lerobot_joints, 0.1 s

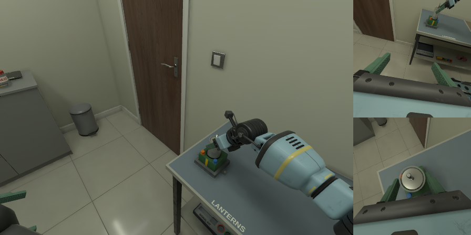R joints 81 8 -68 57 -117 53 -5, 662 22 133, 41 46 -79, 74 -67 1, 68. L joints -36 15 68 136 -79 73 -55, 201 448 199, 76 -37 -53, -45 -89 -3, 110. Torso joints 488. Base. Camera 135 27 628, 77 25 -58, 31 -95 0
{"right_j1.pos": 80.6, "right_j2.pos": 7.8, "right_j3.pos": -68.4, "right_j4.pos": 57.1, "right_j5.pos": -116.9, "right_j6.pos": 53.2, "right_j7.pos": -4.7, "right_grip.pos": 62, "left_j1.pos": -36.1, "left_j2.pos": 15.0, "left_j3.pos": 67.5, "left_j4.pos": 135.8, "left_j5.pos": -79.0, "left_j6.pos": 72.9, "left_j7.pos": -54.6, "left_grip.pos": 100, "t1.pos": 488.2, "forward.pos": 0.0, "left.pos": 0.0, "turn_left.pos": 0.0}

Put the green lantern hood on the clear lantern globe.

{"right_j1.pos": 79.1, "right_j2.pos": 15.0, "right_j3.pos": -68.5, "right_j4.pos": 68.7, "right_j5.pos": -118.3, "right_j6.pos": 55.4, "right_j7.pos": 0.0, "right_grip.pos": 62, "left_j1.pos": -36.1, "left_j2.pos": 14.9, "left_j3.pos": 67.5, "left_j4.pos": 135.8, "left_j5.pos": -79.0, "left_j6.pos": 72.9, "left_j7.pos": -54.6, "left_grip.pos": 100, "t1.pos": 488.2, "forward.pos": 0.0, "left.pos": -0.1, "turn_left.pos": 0.0}
